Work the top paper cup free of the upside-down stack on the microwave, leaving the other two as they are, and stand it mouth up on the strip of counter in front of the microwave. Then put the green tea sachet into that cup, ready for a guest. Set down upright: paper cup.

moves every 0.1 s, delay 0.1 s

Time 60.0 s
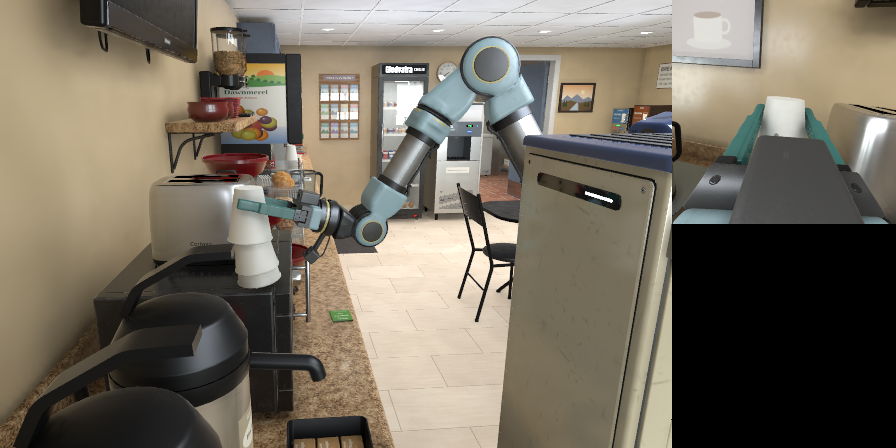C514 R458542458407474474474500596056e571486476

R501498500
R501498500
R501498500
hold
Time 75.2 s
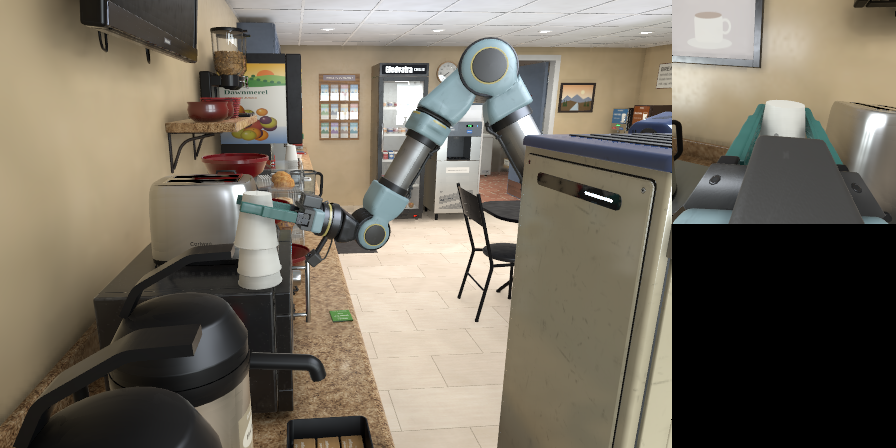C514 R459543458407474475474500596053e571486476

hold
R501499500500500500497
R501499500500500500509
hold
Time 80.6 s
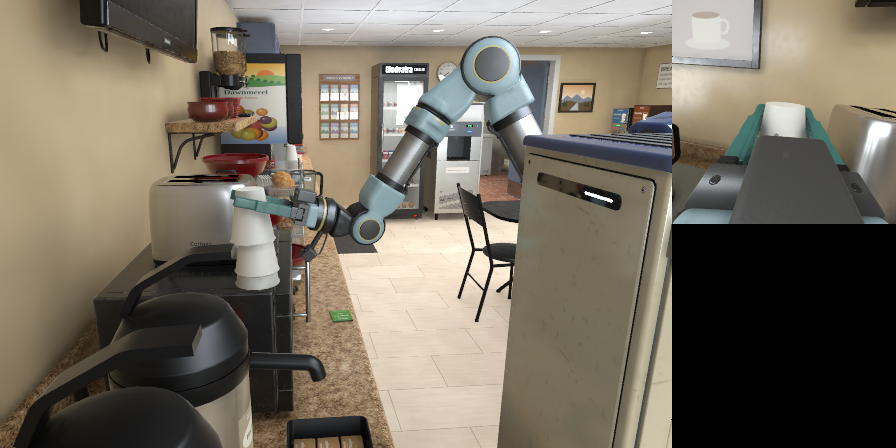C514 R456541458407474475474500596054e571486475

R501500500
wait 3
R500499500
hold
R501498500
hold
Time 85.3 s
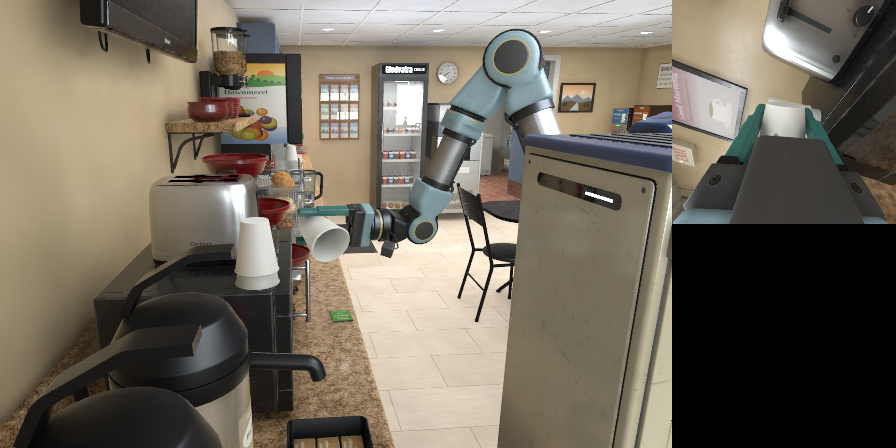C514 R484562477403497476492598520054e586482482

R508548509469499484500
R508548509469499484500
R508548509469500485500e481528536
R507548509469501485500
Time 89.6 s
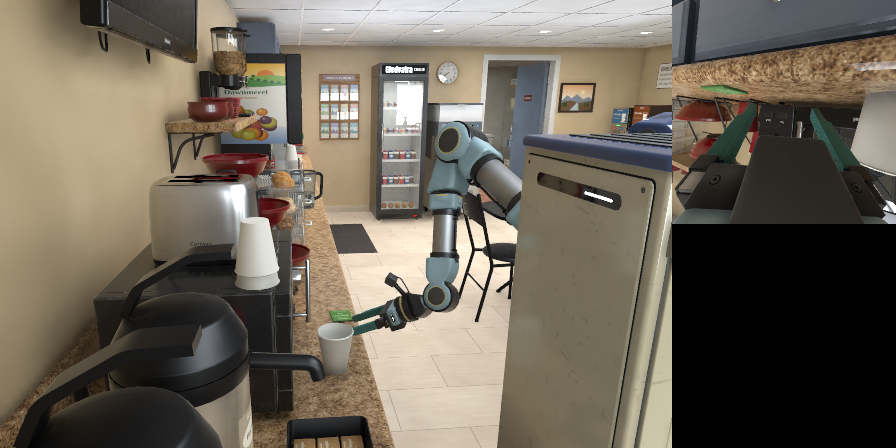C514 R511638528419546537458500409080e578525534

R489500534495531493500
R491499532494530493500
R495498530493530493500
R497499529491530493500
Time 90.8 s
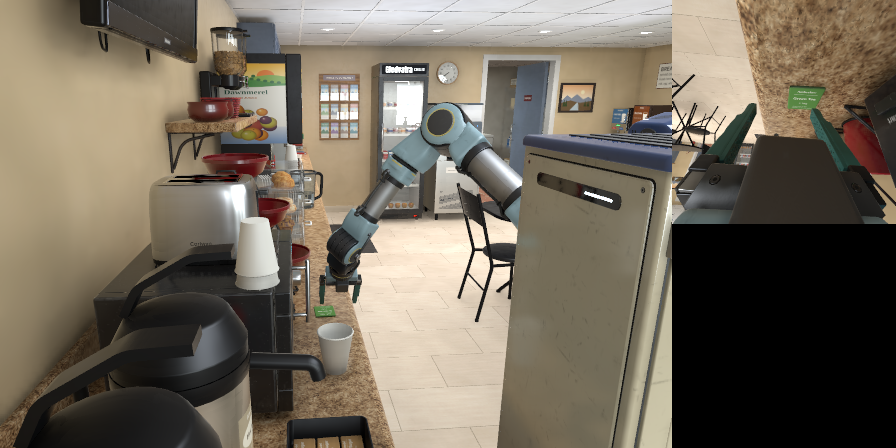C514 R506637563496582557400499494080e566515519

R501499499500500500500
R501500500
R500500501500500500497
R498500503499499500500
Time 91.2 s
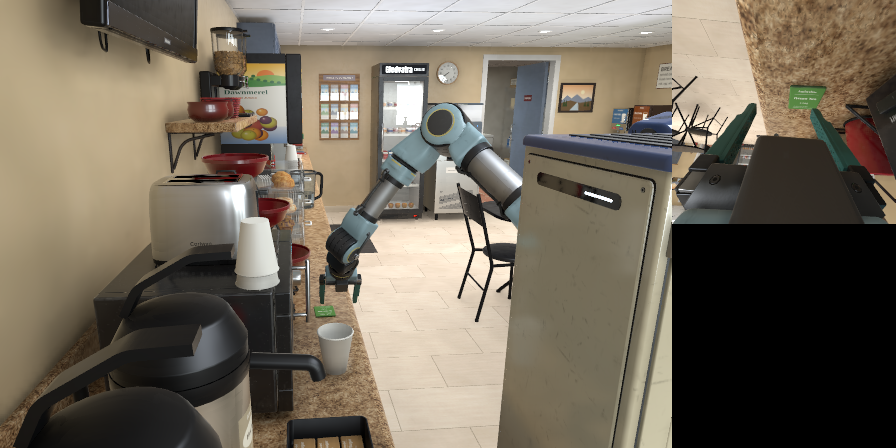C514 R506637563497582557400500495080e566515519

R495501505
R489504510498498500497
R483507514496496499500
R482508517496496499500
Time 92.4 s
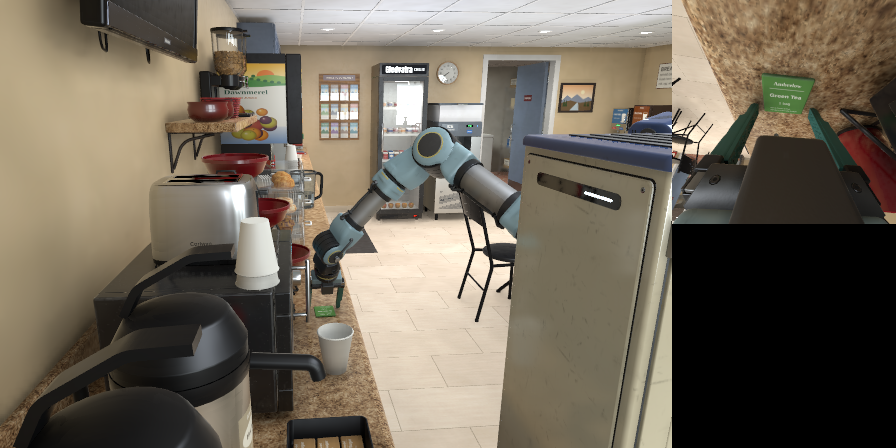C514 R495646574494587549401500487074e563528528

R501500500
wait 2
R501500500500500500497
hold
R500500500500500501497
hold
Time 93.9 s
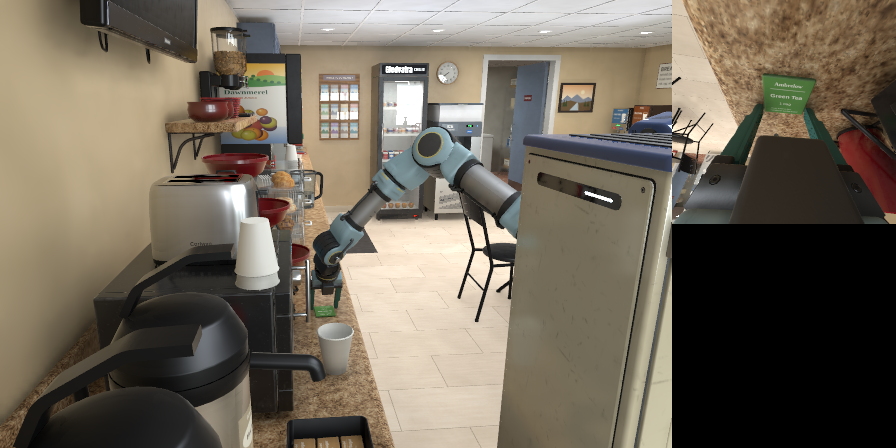C514 R496646574494587550401500487060e563528527

hold
hold
hold
R499500500500500500497
R499500500500500500496
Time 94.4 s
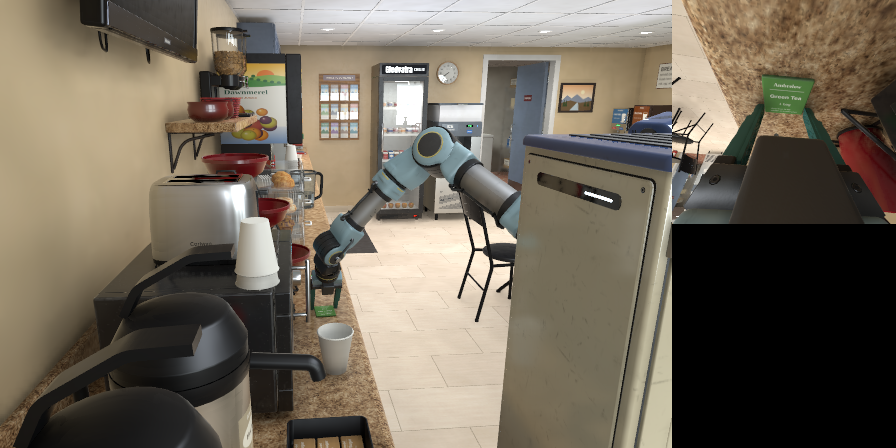C514 R496646574493587550401500487057e563528527

hold
hold
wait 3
R500498500
R501494499
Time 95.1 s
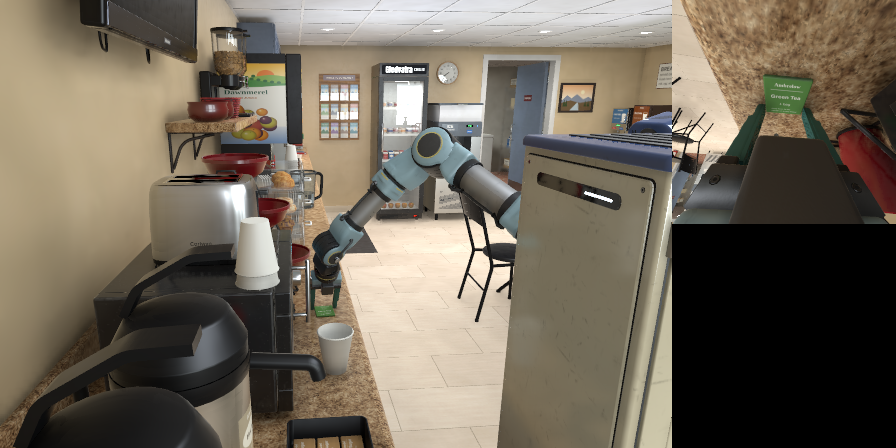C514 R496646574494587550401500487054e563528527

R501486497
R502479494501498501500
R503474488505494503500
R505473480509490505500
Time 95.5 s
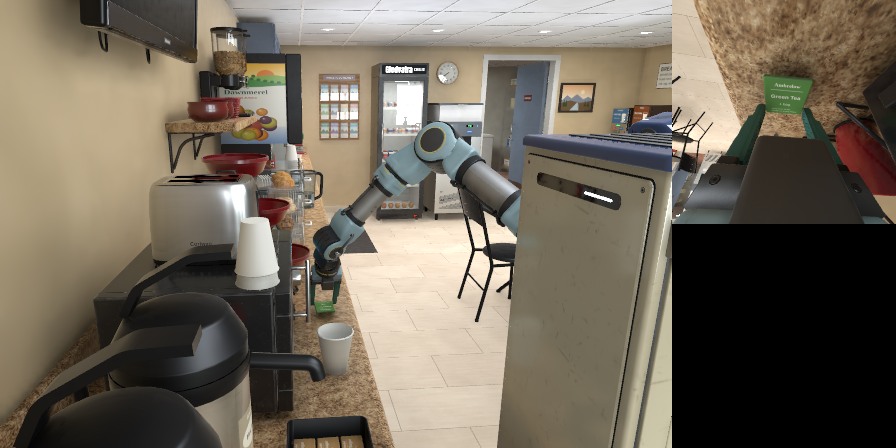C514 R496641572492586550401500486054e565524526

R506475472513485506500e510468480
R507478468516481507500e513475486
R507479466517478509500
R505479465517477511500
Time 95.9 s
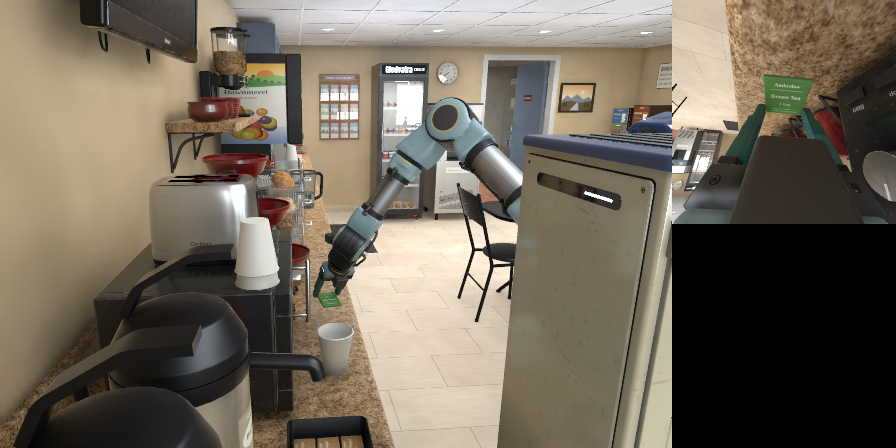C514 R498630562473574562407496464054e569511518

R504478465515477513500
R504477465513476515500
R504477463511475516500e531513530
R502477460510475517500e538523540
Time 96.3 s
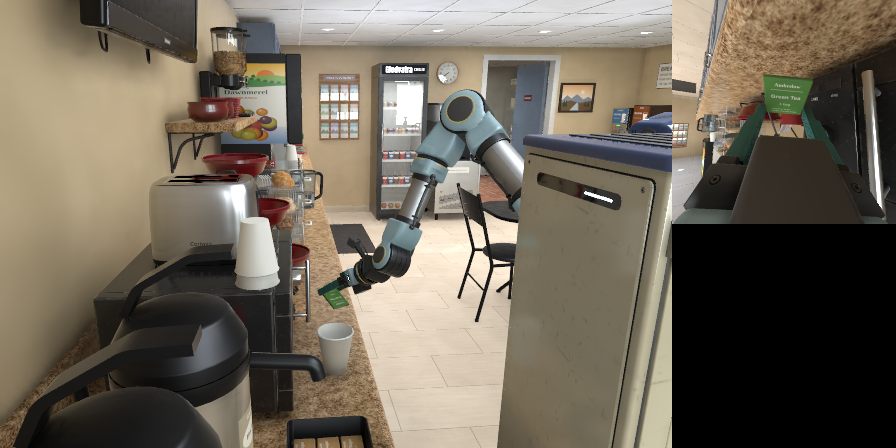C514 R500621546440552561426493433054e578508521

R500475459508475518500e537529538
R498475456507475518500e530527530
R496476455507475518500e520526524
R495480453507475518500e512528521
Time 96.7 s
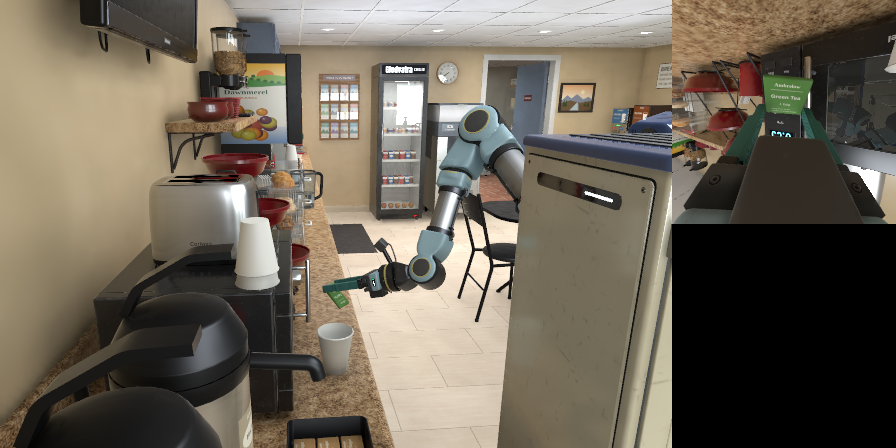C514 R499610527411526538458488410054e593518535

R495485452507474517500e507531520
R495491451507474516500e500533518
R497497453507476515500e493534515
R499503457506478513500e489532512
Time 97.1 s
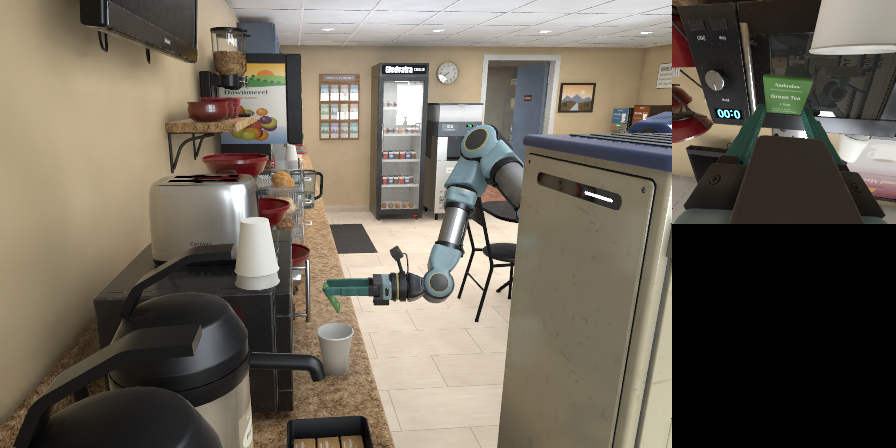C514 R497603506400500503497491400054e596530543

R502505467504484509500
R503505478502490505500
R501502489501495502500
R500500497501498501500
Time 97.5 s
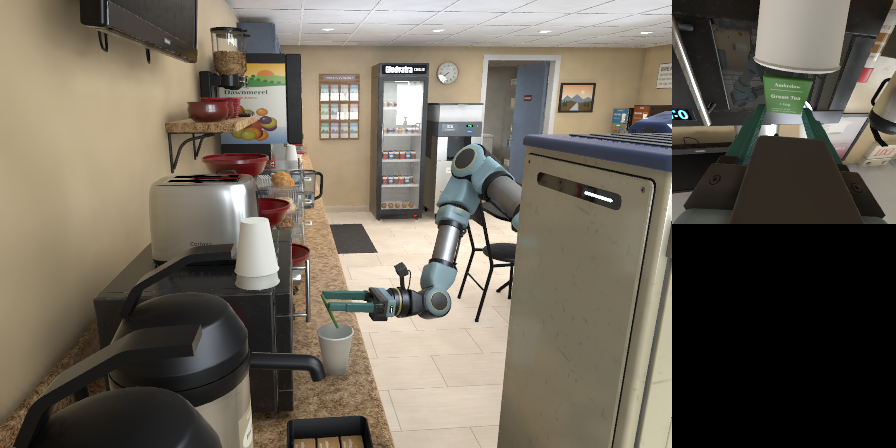C514 R497605491403486478522499402054e592541546

hold
hold
R500502500
R500506499
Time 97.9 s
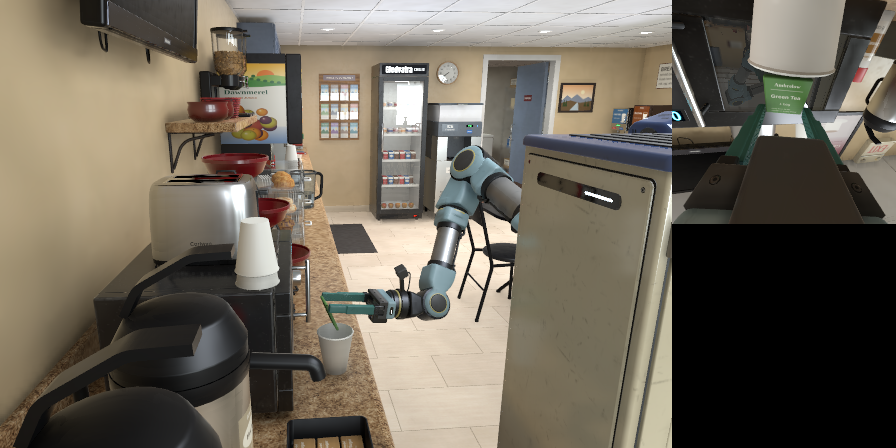C514 R497605490404486476524500403054e592541547

R500511499
R500514500
R501516500
R501516499
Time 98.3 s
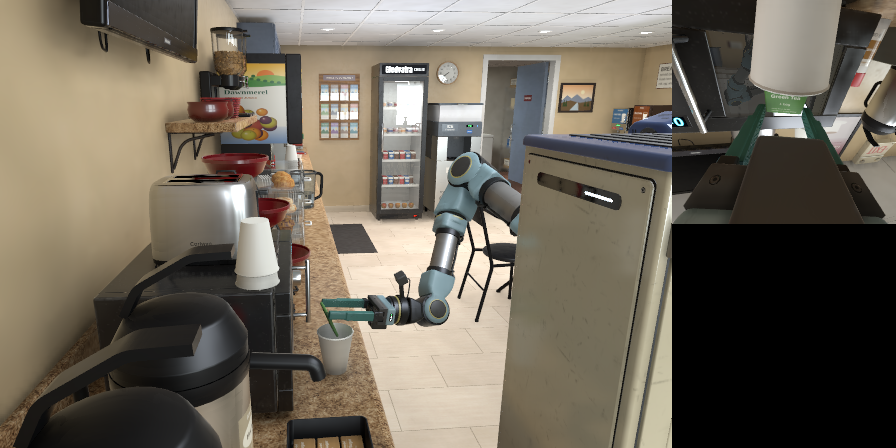C514 R497610490404486476524500403054e591546548

R500514499
R500511500
R501507500
R501504500
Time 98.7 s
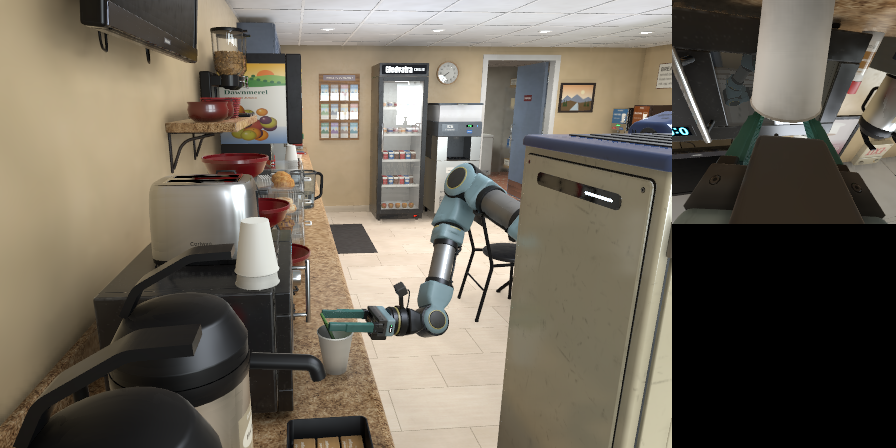C514 R497616490404486477524500403054e589553549

hold
hold
R500499499
hold
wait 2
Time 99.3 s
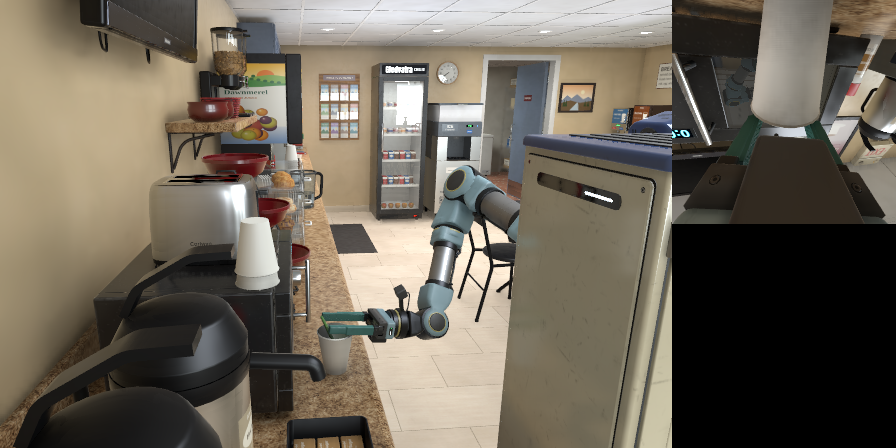C514 R497617490404486476524500403054e589554549

R500499500500500500520
hold
hold
hold
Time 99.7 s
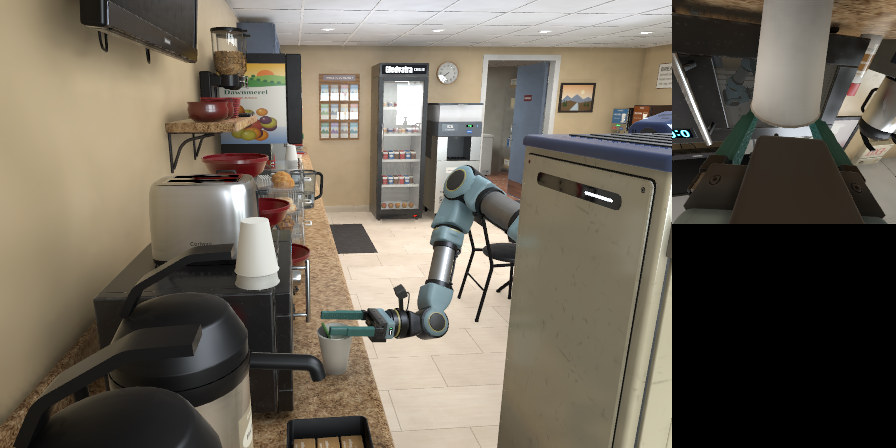C514 R497617490404486476524500403072e589554549

hold
hold
R501498500
R502495500
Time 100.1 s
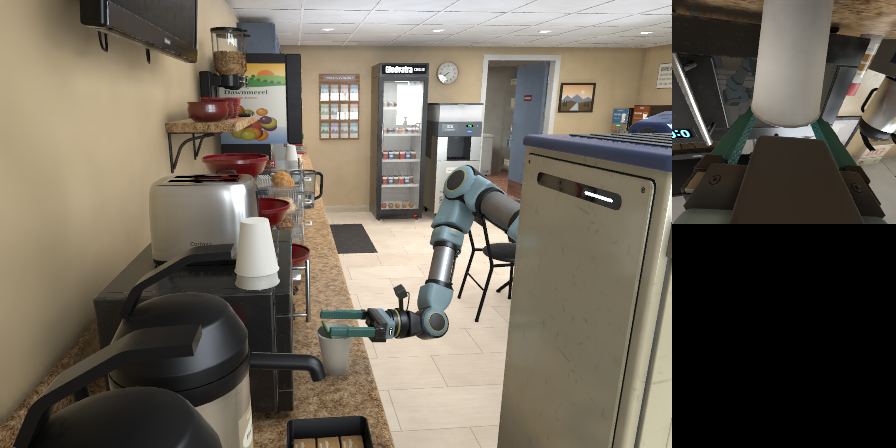C514 R497617490404486476524500403074e589554549

R504489501501500499500
R506484504501500497500
R509480509501500494506
R512477515503500490500
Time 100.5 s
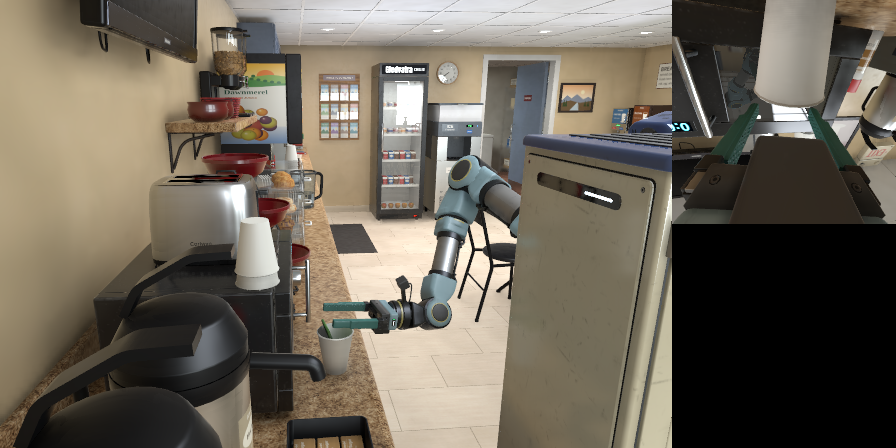C514 R499612492403489476524500403074e591547548

R515478519504500486500
R515482521504500485500
R512487519504500487500
R508491514503501490500
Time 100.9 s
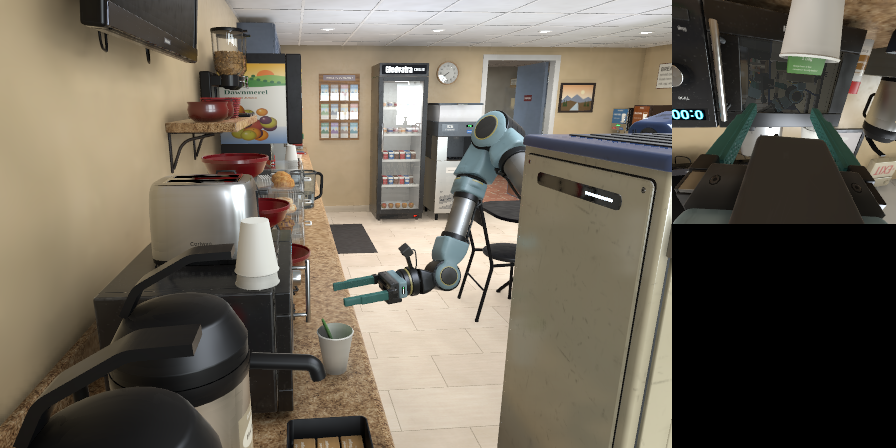C514 R505603500403510476524500403080e601520538

R505495507
R502498502500500498500
hold
R500499500
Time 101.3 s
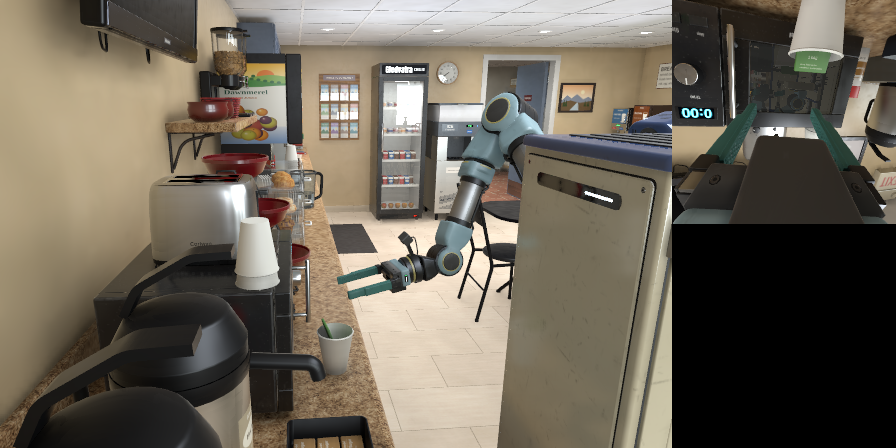C514 R507602503404518477523500403080e605509531

hold
hold
hold
hold
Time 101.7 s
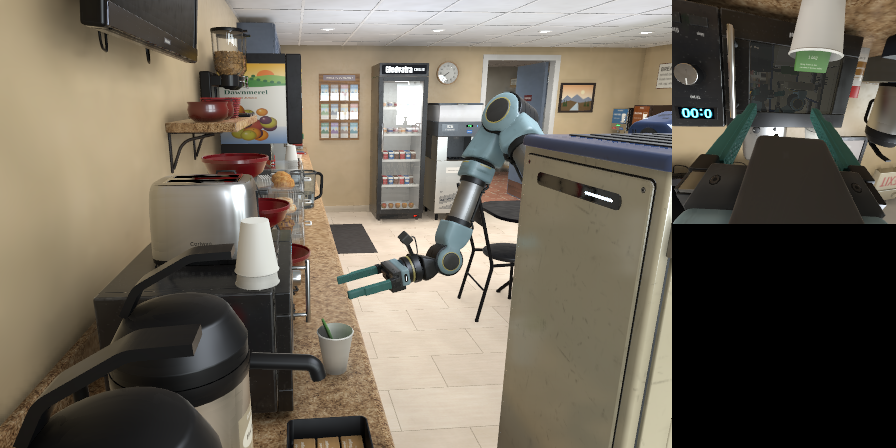C514 R507602503404518477523500403080e605509530

hold
hold
hold
hold
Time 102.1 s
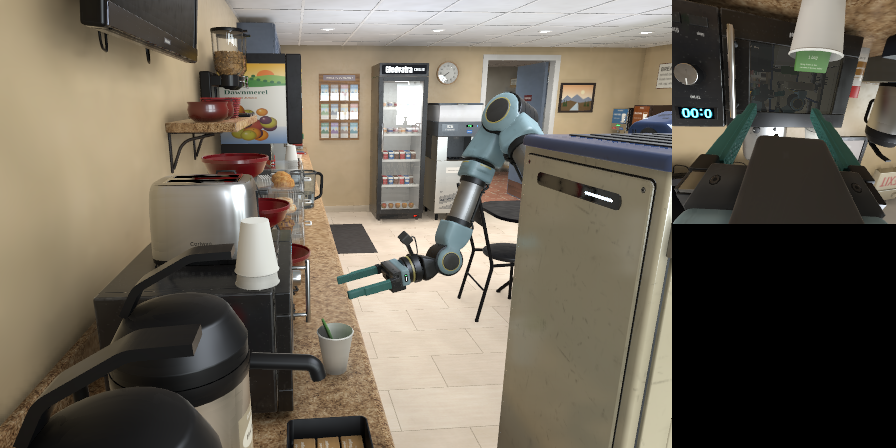C514 R507602503404518477523500403080e605509531

done
